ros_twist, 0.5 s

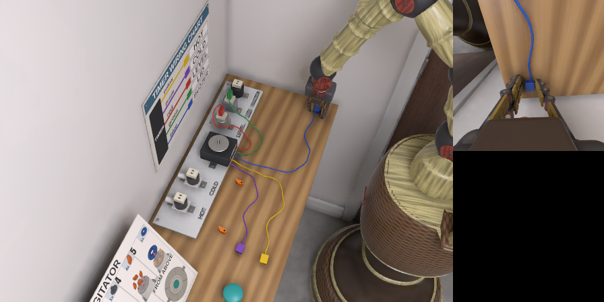R 412 -263 25, -4 -25 -97, 99 -13 -1, 33. Camera 416 908 1385, 15 -55 -82, -96 -27 0

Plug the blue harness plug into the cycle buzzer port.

twist: {linear: {x: -0.001, y: 0.000, z: 0.000}, angular: {x: 0.00, y: 0.00, z: 0.00}}
gripper: {position: 0.000}
